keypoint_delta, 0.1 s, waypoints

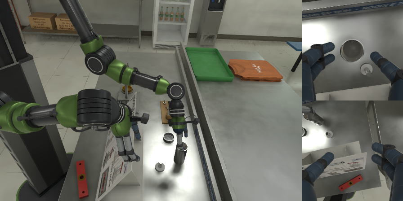R -23 512 398, 35 94 -4, -11 0 -99, 67, tips 0 -43 145, 12 41 147, -12 42 147. L 179 709 586, 29 96 -6, -20 0 -98, 63, tips 0 41 145, 12 -39 147, -12 -39 147. Base. Camera 853, 3 63 77, 100 -5 0

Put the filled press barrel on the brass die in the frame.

R502500500498501504497501495t500500500i500501500m500500500 L500518498505500498497500508i500500500m500500500 B500500500
